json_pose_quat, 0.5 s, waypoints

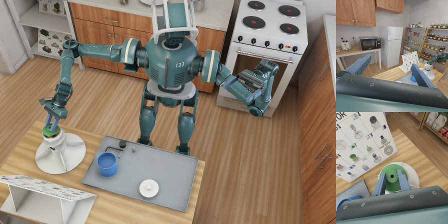R 477 -522 240, 57 -29 -77, -44 -90 1, 31. L 376 329 578, 78 -62 -7, -62 -76 -17, 110. Base. Camera 1240 172 1394, -65 -9 -76, -18 98 4
{"right": {"position": [0.477, -0.522, 0.240], "rotation": [0.080, 0.917, -0.212, 0.330], "gripper": 0.031}, "left": {"position": [0.376, 0.329, 0.578], "rotation": [0.169, 0.667, -0.299, 0.661], "gripper": 0.110}, "base": [0.000, 0.000, 0.000]}

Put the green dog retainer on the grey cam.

{"right": {"position": [0.476, -0.523, 0.229], "gripper": 0.022}}
